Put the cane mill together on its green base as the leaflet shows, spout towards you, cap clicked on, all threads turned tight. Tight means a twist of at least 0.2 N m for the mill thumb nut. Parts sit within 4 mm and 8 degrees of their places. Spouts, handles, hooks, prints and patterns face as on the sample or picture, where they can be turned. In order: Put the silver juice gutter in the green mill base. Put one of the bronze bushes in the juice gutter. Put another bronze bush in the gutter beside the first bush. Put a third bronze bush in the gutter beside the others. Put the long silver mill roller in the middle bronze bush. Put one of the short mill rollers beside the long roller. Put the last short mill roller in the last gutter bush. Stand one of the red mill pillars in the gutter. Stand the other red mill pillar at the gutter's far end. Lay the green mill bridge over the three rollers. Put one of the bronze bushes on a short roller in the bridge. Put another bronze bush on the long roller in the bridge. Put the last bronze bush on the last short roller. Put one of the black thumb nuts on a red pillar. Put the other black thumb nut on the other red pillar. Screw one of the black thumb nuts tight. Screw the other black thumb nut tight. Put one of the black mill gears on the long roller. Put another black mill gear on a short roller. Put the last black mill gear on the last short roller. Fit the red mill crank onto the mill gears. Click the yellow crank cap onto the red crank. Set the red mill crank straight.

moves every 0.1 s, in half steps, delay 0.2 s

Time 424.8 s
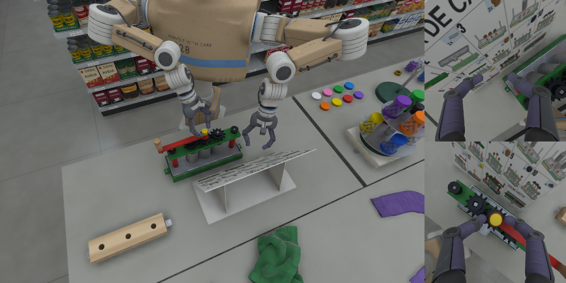C557 R497677378537590476447500415035t500474646i500526646e422595413 L547679363494597475402500521045t500531646i500470647e597589397

hold
R496470502t500498500i500501500
R491444500499502498500
R465434490498506496500e464460517
R435440481496510493500
R416454471495510491500
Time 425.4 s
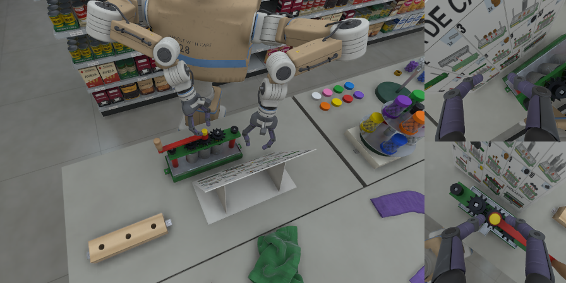C557 R494669377538589475445500416038t500472646i500526646e419590416 L547679363494597475402500521045t500531646i500470647e597589397

R408466466496510493500
R404472461495512496500
R406476462496514497500
R406482462500516500500
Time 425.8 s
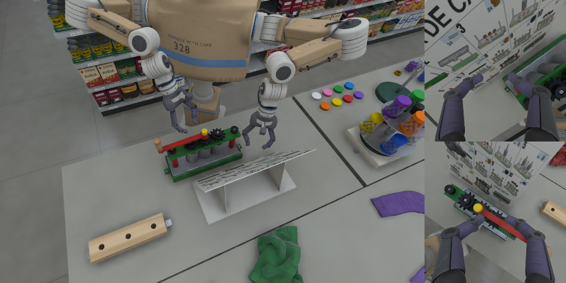C557 R479662370540586470440500420038t500472646i500527646e403587420 L546679363495597475402500521045t500531646i500470647e597589397

R409492463504518503500
R422508470506518506500
R442518482504516507500
R467516493503512505500
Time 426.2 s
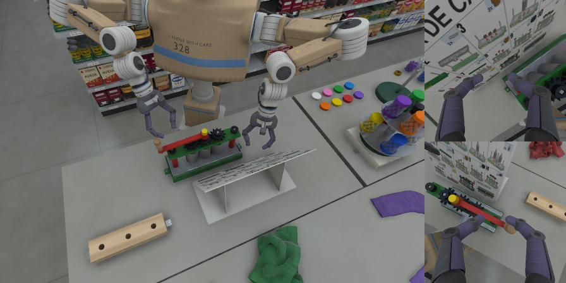C557 R459660361535587466430501429038t500472646i500527646e394587423 L547679363494597475402500521045t500531646i500470647e597589397

R487506500
hold
hold
hold
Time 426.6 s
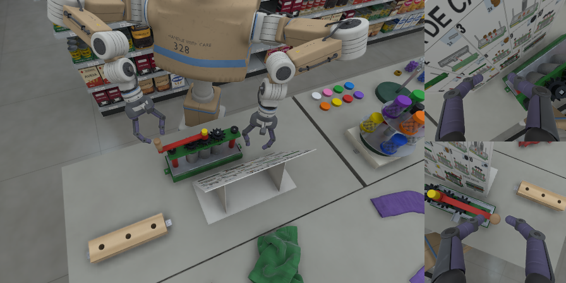C557 R454662360532588465426500432038t500472646i500527646e394588423 L547679363495597475402500521045t500531646i500470647e597589397

hold
R501496502
hold
hold
hold
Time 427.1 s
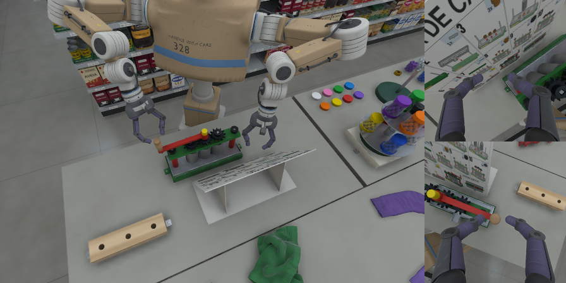C557 R455662360531588465426500432038t500472646i500527646e394588423 L547679363495597475402500521045t500531646i500470647e597589397

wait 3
R500516504
R502534504
R501542502
R499532503
R497516504
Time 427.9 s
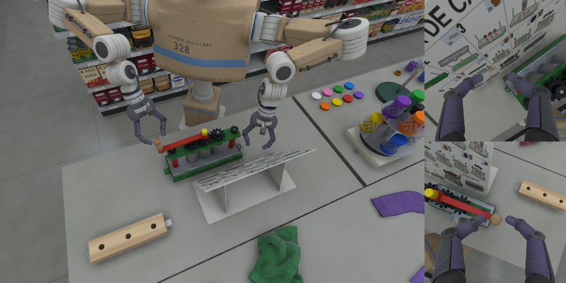C557 R455668360531589466426500432038t500472646i500527646e394591421 L547679363494597475402500521045t500531646i500470647e597589397

hold
hold
hold
Rt500505500i500494500
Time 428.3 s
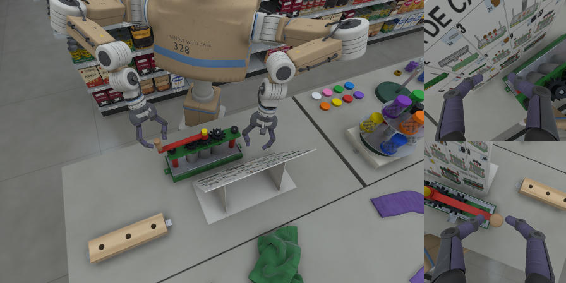C557 R455670360532588465426500432038t500472646i500527646e394593421 L547679363495597475402500521045t500531646i500470647e597589397

Rt500511500i500488500
Rt500511500
Rt500502500i500496499
Rt500502498i500493496
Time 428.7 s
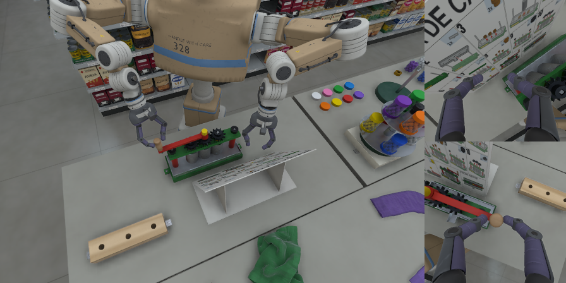C557 R455670360531588465426500432022t500481646i500520647e394593421 L547679363495597475402500521045t500531646i500470647e597589397

Rt500507496i500487494
Rt500508497i500486495
Rt500509497
Ri500487496
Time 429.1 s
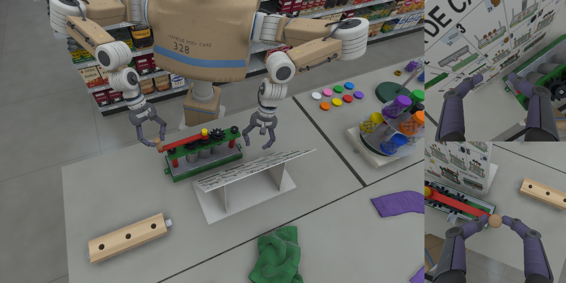C557 R455670360531588465426500432020t500481645i500518646e394593421 L547679363495597475402500521045t500531646i500470647e597589397

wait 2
R502494504
R502490504
R504486503
R505488504
R502490504
R500496504
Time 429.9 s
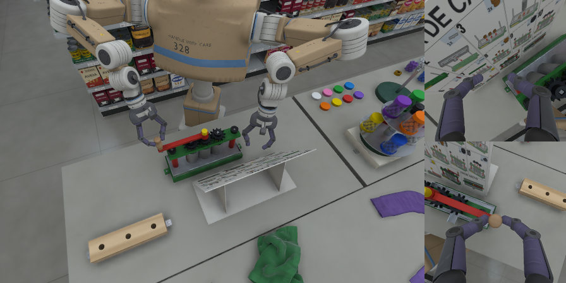C557 R456669360531588465426500432020t500481645i500518646e395592421 L547679363495597475402500521045t500531646i500470647e597589397

R497500504
R496504502
R496502502
hold
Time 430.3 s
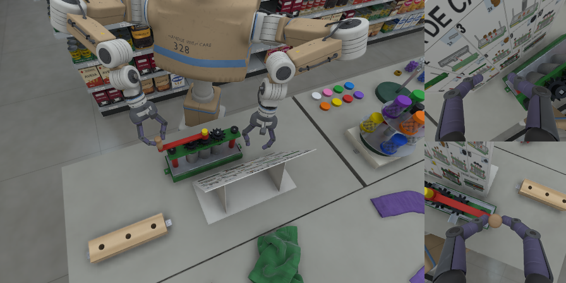C557 R456669360531588465426500432020t500481645i500518646e394592421 L547679363495597475402500521045t500531646i500470647e597589397

hold
Rt500507498i500490497
Rt500502499i500497499
Rt500499500i500501500
Rt500497500i500503500
Rt500495500i500505500
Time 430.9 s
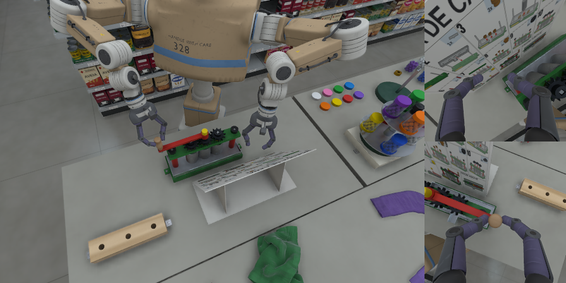C557 R455669359531588465426500432022t500480645i500519646e394592421 L547679363495597475402500521045t500531646i500470647e597589397

Rt500494500i500507500
Ri500506500
Rt500497501
hold
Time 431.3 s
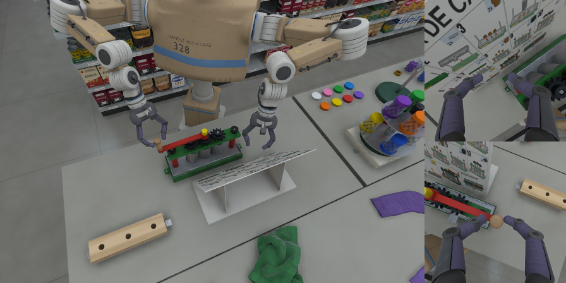C557 R455669360532588465426500432035t500474645i500525646e394592421 L547679363494597475402500521045t500531646i500470647e597589397

hold
R500466504t500489500i500511500
R500432504t500489500
R497402504
R497394504
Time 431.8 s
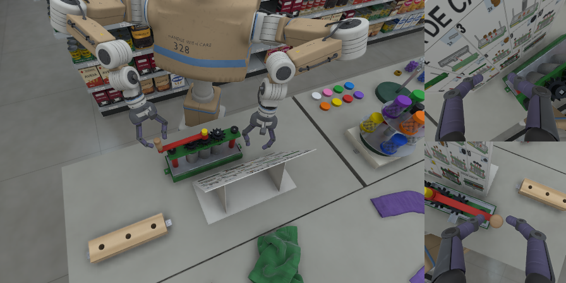C557 R456665360532588465426500432048t500467646i500532646e395589422 L547679363495597475402500521045t500531646i500470647e597589397

R499398503
R499416503
R499450503
hold
